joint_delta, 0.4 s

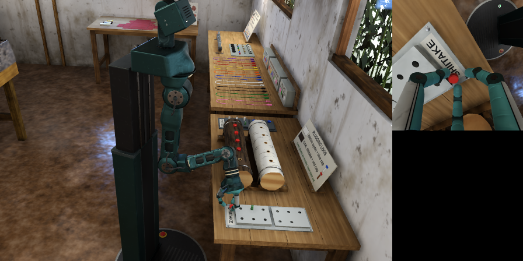R joints -14 -11 126 -34 -92 -127, 342 2 30, 0 0 -100, -68 73 0, 35, tips 0 -26 153, 22 13 152, -22 13 152. Torso joints 692. Base. Camera 533 -1090 1063, -27 81 -51, 94 35 5

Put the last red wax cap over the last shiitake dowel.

R500497492500510506498t500503500i498499500m502499500
